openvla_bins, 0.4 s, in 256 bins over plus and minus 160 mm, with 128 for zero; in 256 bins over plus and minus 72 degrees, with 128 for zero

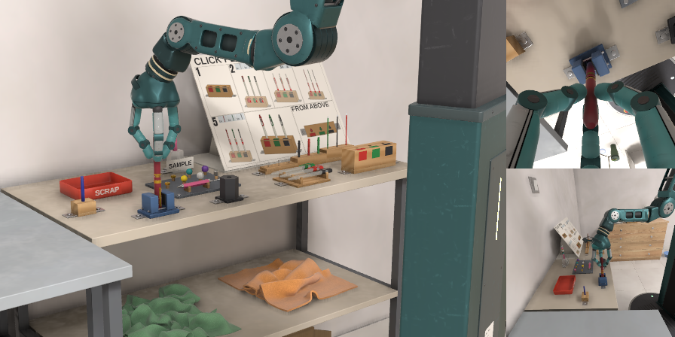R -191 -33 1670, 0 97 25, 95 8 -30, 12, tips 0 -14 152, 12 7 153, -13 7 153. Base. Camera 504, 0 -97 -24

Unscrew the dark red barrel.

129 128 127 127 92 118 0 128 134 125 119 123 122 140 121 122 128 128 128
